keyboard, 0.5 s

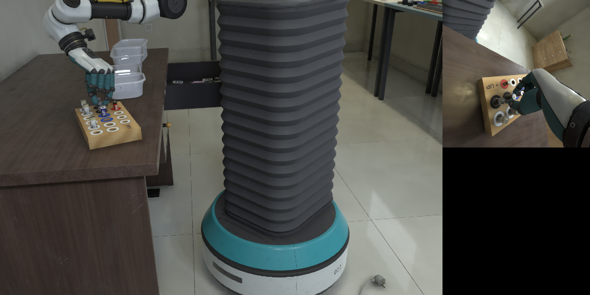R -332 347 1057, -6 98 -19, 94 0 -34, 7, tips 16 31 124, 15 62 125, 7 44 67, -10 42 60, -21 40 54. Base. Camera 1141, -1 42 91, 100 3 0

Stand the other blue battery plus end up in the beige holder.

> r22 z3 thumb -1 -2 0 middle 0 1 5 ring 0 -1 5 little 1 -2 4
